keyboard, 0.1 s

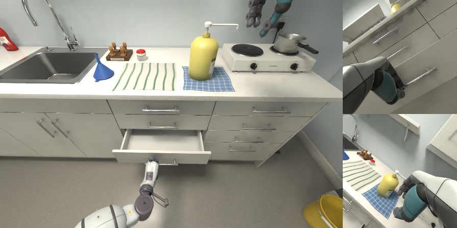R 257 102 463, -3 99 17, -16 -17 97, 39, tips 21 28 153, 30 88 155, 6 88 154. L -93 794 348, 3 74 67, -1 67 -74, 5, tips 21 -39 153, 27 -65 154, 7 -66 155. Base. Head 0 46. Camera 1317, 0 72 69, 100 0 0

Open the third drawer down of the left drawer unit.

L> s23 k1 x5
